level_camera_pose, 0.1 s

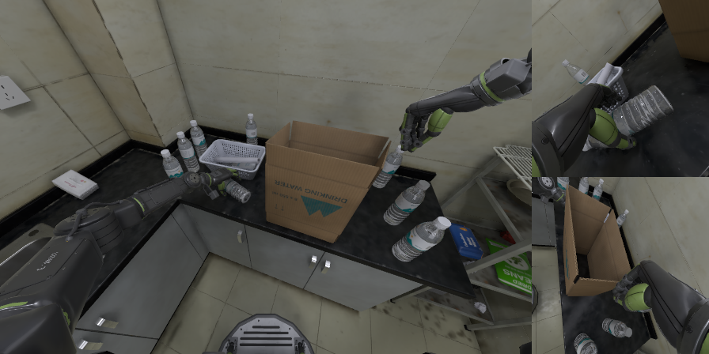R 336 242 344, 4 100 -8, -48 9 87, 0, tips 14 42 124, 21 52 126, 4 49 125, -12 51 121, -28 53 109. L -159 614 551, 21 94 25, -60 33 -73, 79, tips 15 1 125, 21 -94 126, 4 -94 125, -13 -94 122, -28 -95 107. Base. Head 0 45. Camera 1441, 0 71 70, 100 0 0
R584561336504600492452509587000t500500500i500500500m500500500r500500500l500500500 L460653388521594525440533427079t500500500i500500500m500500500r500500500l500500500 B500500500 E500500

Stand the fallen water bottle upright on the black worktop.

Rt501503499i500497499m500499499r500501500 L461657389521594525440533427079
